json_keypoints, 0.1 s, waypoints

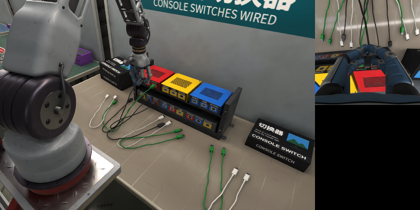R 700 158 1007, 2 0 -100, 8 100 0, 0, tips 19 -4 147, 18 5 146, -18 15 145, -18 -15 145. Base. Camera 66 -386 1481, 66 46 -59, 58 -81 2
{"arm": {"points": [697.9, 157.9, 1127.4, 698.9, 148.0, 1007.4, 700.6, 167.9, 1007.4], "thumb": [18.7, -4.0, 146.9], "index": [18.4, 5.4, 146.2], "middle": [-18.4, 14.7, 145.1], "ring": [-18.4, -14.9, 145.0]}, "base": [0.0, 0.0, 0.000]}

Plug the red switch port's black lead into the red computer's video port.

{"arm": {"points": [701.7, 204.7, 1127.0, 703.1, 195.0, 1007.0, 704.1, 214.9, 1007.0], "thumb": [18.5, 36.8, 112.6], "index": [18.4, -44.9, 96.2], "middle": [-18.4, -35.3, 102.6], "ring": [-18.4, 35.3, 103.6]}, "base": [0.0, 0.3, 0.000]}
